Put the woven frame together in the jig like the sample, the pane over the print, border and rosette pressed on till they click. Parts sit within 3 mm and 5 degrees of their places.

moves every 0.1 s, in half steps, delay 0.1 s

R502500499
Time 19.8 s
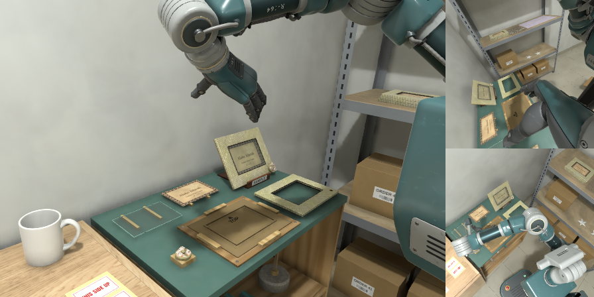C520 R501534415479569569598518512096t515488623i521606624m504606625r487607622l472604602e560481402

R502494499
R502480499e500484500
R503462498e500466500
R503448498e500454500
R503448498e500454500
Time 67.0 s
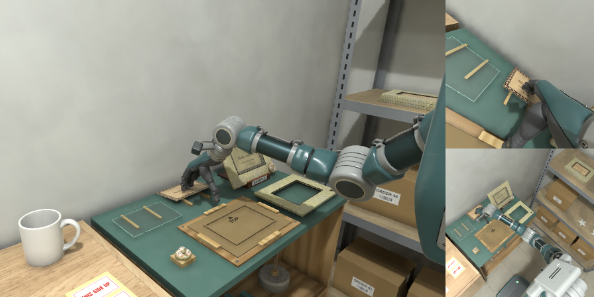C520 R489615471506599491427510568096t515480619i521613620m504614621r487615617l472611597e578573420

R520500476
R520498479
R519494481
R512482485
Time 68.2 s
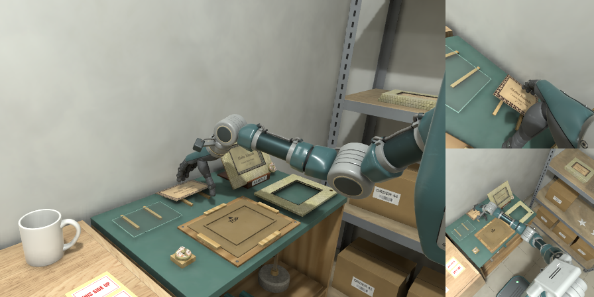C520 R482612480497600499424498565096t515480619i521613620m504614621r487615617l472611597e573570422

R481500523506498506500
R490498511
R496498500
hold
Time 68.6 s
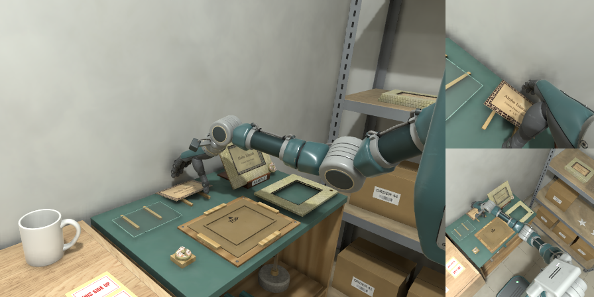C520 R479613483494600501424495564096t515480619i521613620m504614621r487615617l472611597e571568422

hold
R507498489498502497500
R514500477494502494500
R522502468491504489500
R525504461488506488500
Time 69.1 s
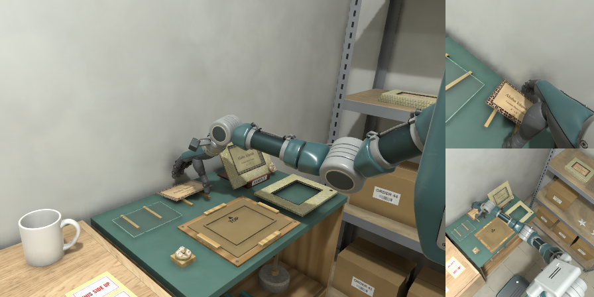C520 R481613481497600499424498565096t515480619i521613620m504614621r487615617l472611597e572569422

R526502458487508487500
R525504461487506487500e510504501
R518506472491504489500e507500503
R511508484
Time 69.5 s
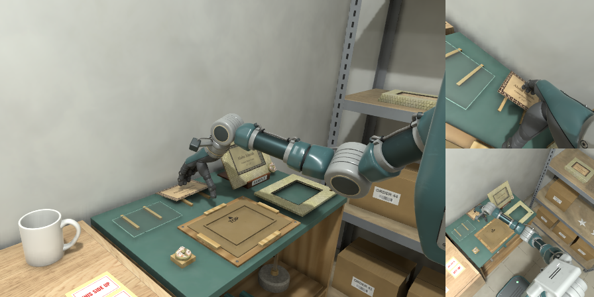C520 R486614473505599491428510568096t515480619i521613620m504614621r487615617l472611597e575571421

R504510491
R501512495499500498500
R500514496
R501514497
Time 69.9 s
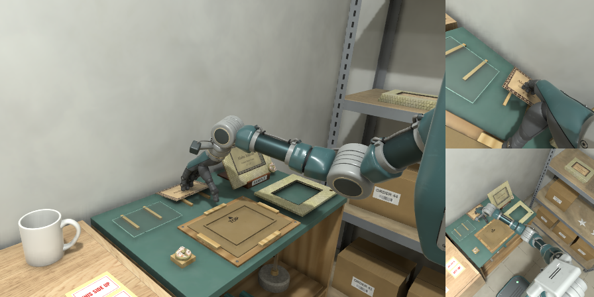C520 R487616472507599489428513568096t515480619i521613620m503614621r487615617l472611597e575571421

R501512497m501500500
Rm501501500
Rm501501500
hold
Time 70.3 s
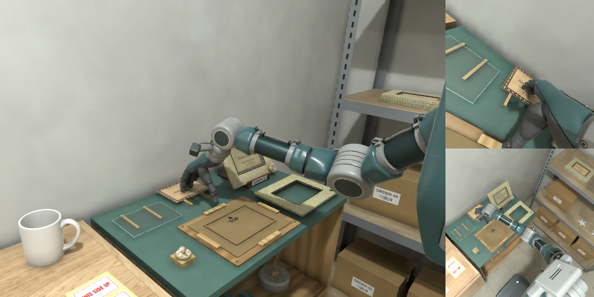C520 R487617472506599490428511569096t515480619i521613620m503612621r487615617l472611597e575571421

hold
R506508491m501502501
R512508485m501503501
R516508483m502502501
R516508483
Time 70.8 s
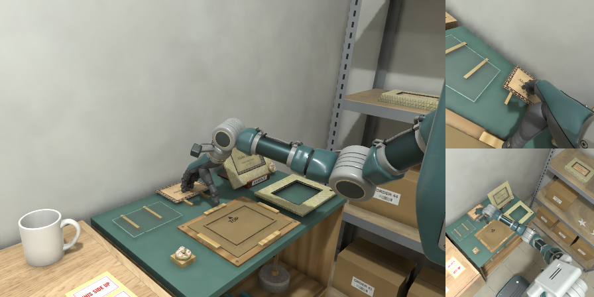C520 R488617471506599491428511569096t515480619i521613620m503617620r487615617l472611597e576572421

R513506483m502496502
R514506484m500494502
R512506488m500493502
hold
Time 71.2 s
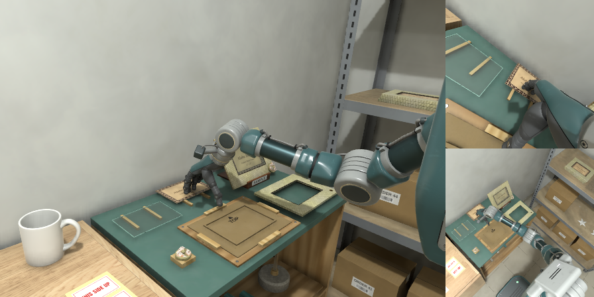C520 R490617469506599490428511569096t515480619i521613620m505617620r487615617l472611597e579574420

R504506495m499493502
hold
hold
Rm499495502
hold
Rm499495502
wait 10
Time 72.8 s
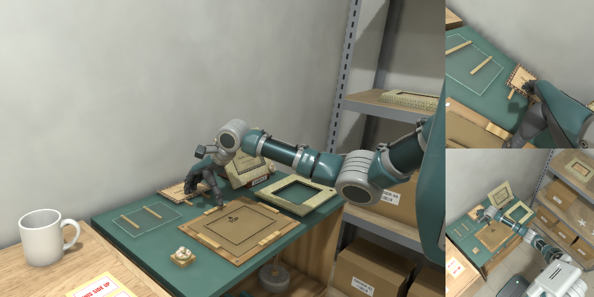C520 R490616469506599490428511568096t515480619i521613620m504614621r487615617l472611597e579574420

R507508493
R512508488
R515506486
R515502486
R509488492
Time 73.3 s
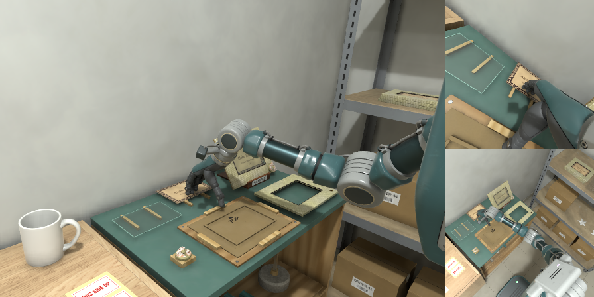C520 R492616467506599490428511568096t515480619i521613620m504613621r487615617l472611597e582575419

R502474499499500498500m500497501
R492468517503500501500m500501500
R486474534508500505500m500503499
R479484553510500508500m500503499
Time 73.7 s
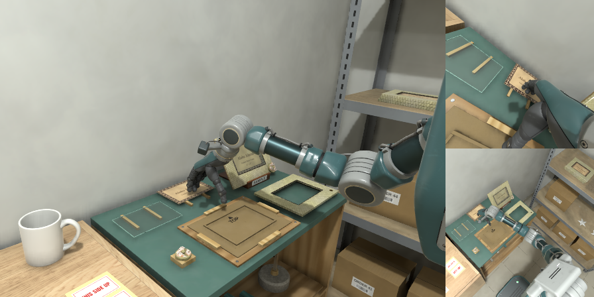C520 R492612469506599491428511569096t515480619i521613620m504611622r487615617l472611597e580573421

R477490561512500509500
R479494553511500507500
R484496538510500505500
R490496522
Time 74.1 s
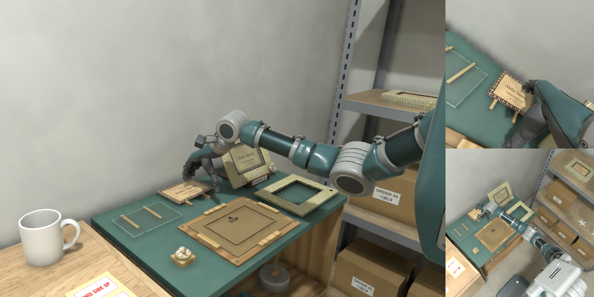C520 R487611481501600498428502569096t515480619i521613620m504613622r487615617l472611597e576569423

hold
R500498500
hold
hold
Rt505503501i500502499m500501500
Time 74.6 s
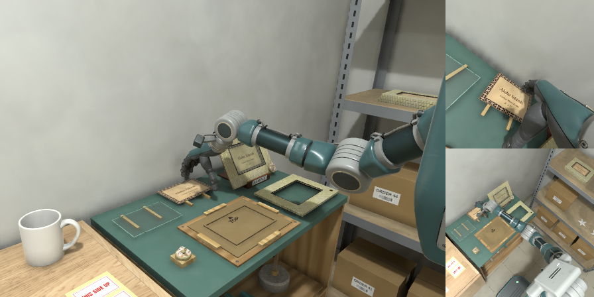C520 R486611483500600500428500569096t515480619i521613620m504613622r487615617l472611597e575569423

Rt532522504i502510495m500507499r500502500
Rt557555494i503516490m501517495r499509497l498503498
Rt554583473i505524482m501529489r497518491l494505496
Rt517593456m501529485r496519488l491507493
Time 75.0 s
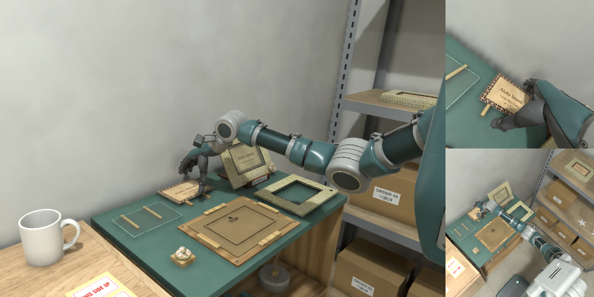C520 R486611483500600500428500569085t574532613i524631609m504633616r486625613l469614595e575569423

Rt483571462m500518488r497518486l491509489
Rt475538479i501505494m500508492r498512490l494506492
Rt485513494i501501498m500502498r499506494
Rt497497506i501493507m500475517r500492507l499500500
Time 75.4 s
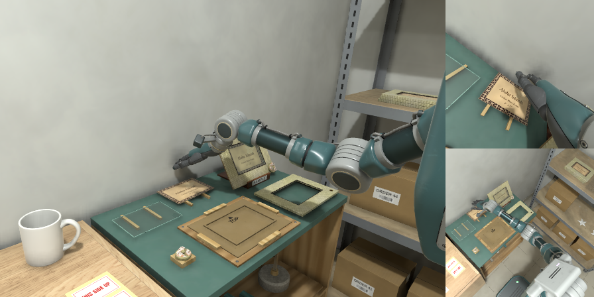C520 R486611483500600500428500569030t559602575i527642598m504651604r483645598l461620589e575569423

Rt493489513i502482516m500420517r503445523l502479513
Rt485483516i502476518m501395477r506404496l511436509
Rt475482512i501477514m501425441r506412452l517421475
Rt483488505i500485508m501472447r502454441l512447451
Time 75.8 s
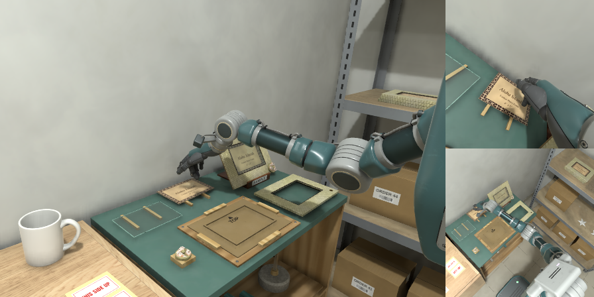C520 R486611483500600500428500569000t542585593i529617618m505542588r489545597l470553596e575569423

Rr500492462
Rt498497500m500500494r501501487
Rt500498501r500501495l501501496
R496502500501500502500t500498501
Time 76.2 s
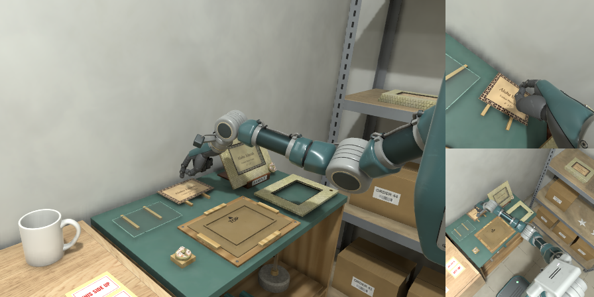C520 R486611483500600500428500569000t533579594i529610621m505540565r490537560l478537556e575569423

R489512509505500504500t500499500
R479522520507500507500t499500500l500500499
R472530527508500509500
R472532527510500508500
